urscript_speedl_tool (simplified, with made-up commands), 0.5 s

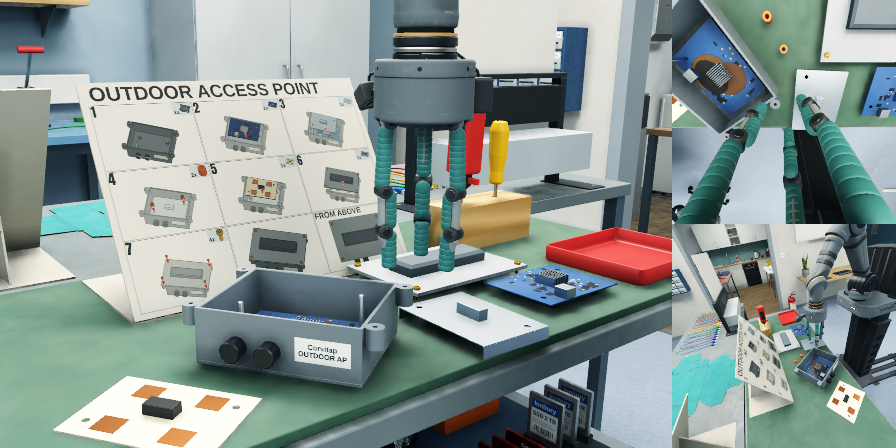R 89 203 715, 0 100 1, 19 -1 98, 52. Camera 314, 0 24 97, 100 -1 0

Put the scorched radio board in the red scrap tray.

speedl(in_tool([0.167, -0.090, 0.012, 0.01, 0.00, -0.65]), a=5)
rq_move(151)
